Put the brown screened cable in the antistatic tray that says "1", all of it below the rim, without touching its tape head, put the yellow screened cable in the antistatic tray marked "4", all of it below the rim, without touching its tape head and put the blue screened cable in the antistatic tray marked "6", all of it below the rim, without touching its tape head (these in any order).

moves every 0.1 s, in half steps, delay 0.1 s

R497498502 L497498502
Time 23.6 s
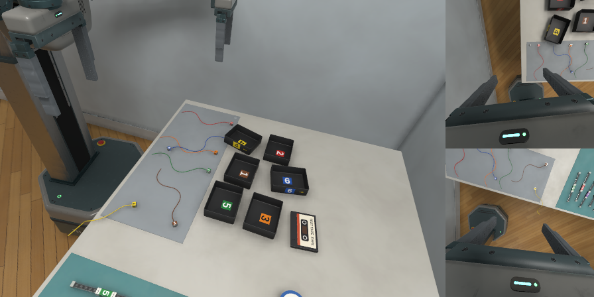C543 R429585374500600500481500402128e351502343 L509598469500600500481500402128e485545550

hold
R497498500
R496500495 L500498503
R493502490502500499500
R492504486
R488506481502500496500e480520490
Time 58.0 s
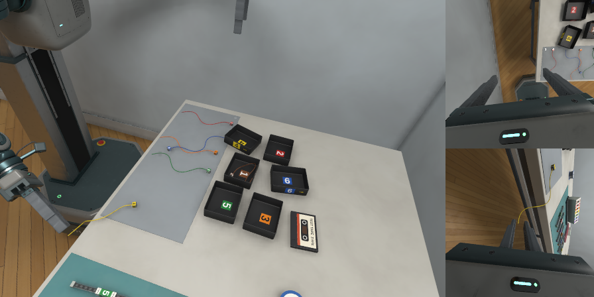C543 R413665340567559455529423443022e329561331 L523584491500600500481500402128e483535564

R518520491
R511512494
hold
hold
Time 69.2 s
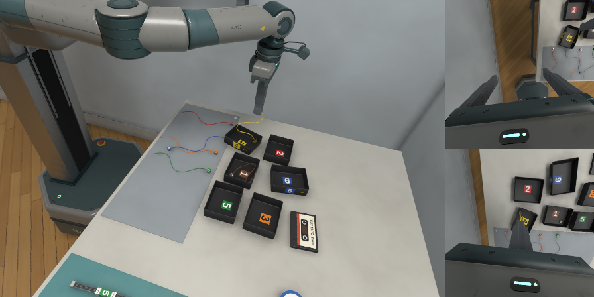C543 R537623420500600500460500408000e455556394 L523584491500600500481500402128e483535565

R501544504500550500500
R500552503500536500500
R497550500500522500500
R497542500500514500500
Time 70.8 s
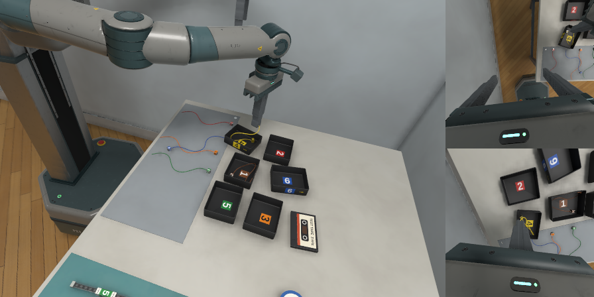C543 R537635420500600500435500424000e456562395 L523584491500600500481500402128e483535564

hold
R495502494500488500500
R492506486500472500500
R489514473500448500500
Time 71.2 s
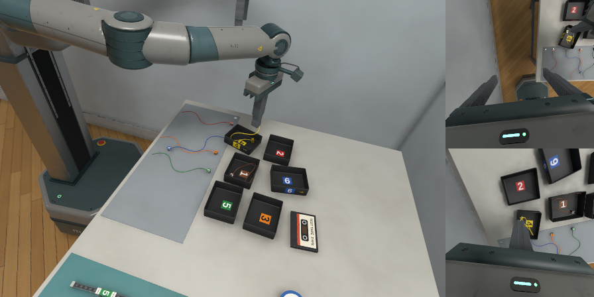C543 R537635420500600500437500422000e456562395 L523584491500600500481500402128e483535564

R485520464500428500500
R480524457502414499500e489512473
R476526458502408499500
R471524462502406499500
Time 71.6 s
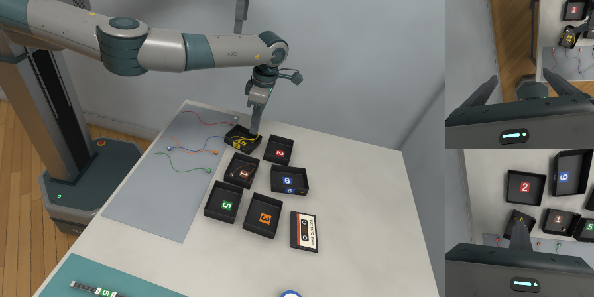C543 R535639414500600500472500404000e454564391 L523584491500600500481500402128e483535564

R467524473500408500500
R470524493500422500500
R476524511500440500500
R483528521500470500500
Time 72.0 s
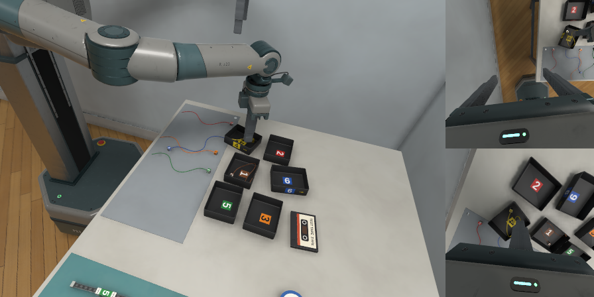C543 R531643410500600500519501402000e450566384 L523584491500600500481500402128e483535565

R490532520500496500500
R493534518500512500500
R497532515500516500500
hold
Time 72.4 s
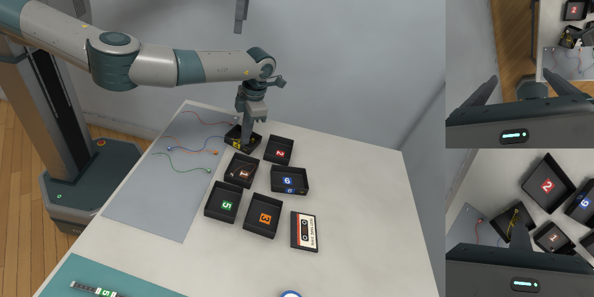C543 R529649413500600500524501403000e450569384 L523584491500600500481500402128e483535564

R498510507
Re506500511
R497498502499502498500
hold
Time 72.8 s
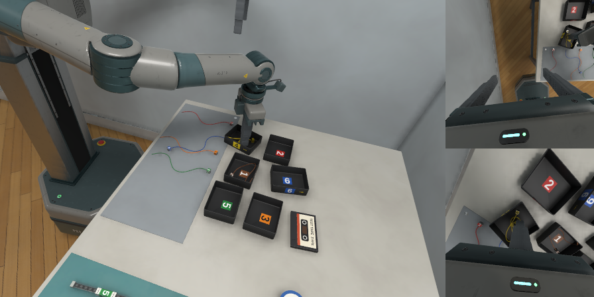C543 R529651414500600500520500402000e450571385 L523584491500600500481500402128e483535564

hold
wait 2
R498498497
R500496493500500500524
hold
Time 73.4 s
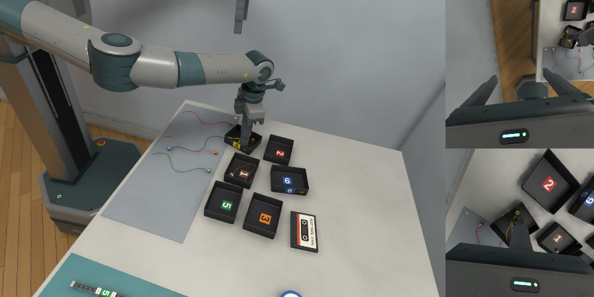C543 R530651414500600500520500402000e450570385 L523584491500600500481500402128e483534565

hold
hold
R497496500
R497488500
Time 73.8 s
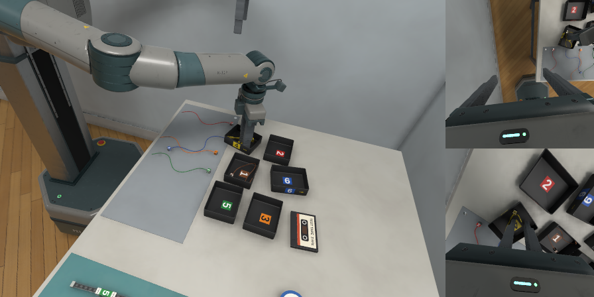C543 R530650413500600500520500402024e450570385 L523584491500600500481500402128e483535565

R497474500
R498452501
R497434502
R500422503
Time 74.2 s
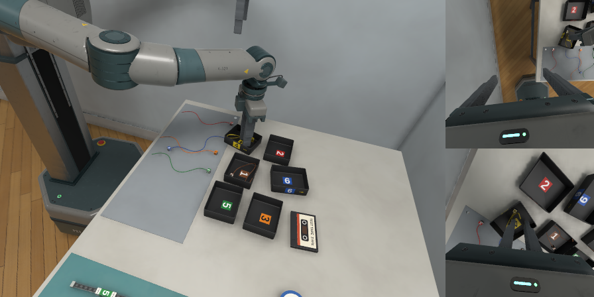C543 R530646413500600500520500402024e450569384 L523584491500600500481500402128e483534565

R501418502
R504430502
R504446502e508472514
Re508478514
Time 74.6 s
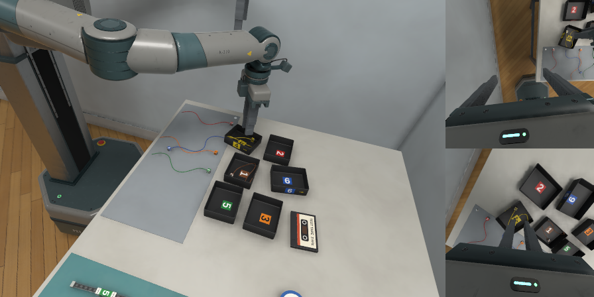C543 R530634414500600500520500402024e450563383 L523584491500600500481500402128e483534565

hold
R498492501
hold
hold
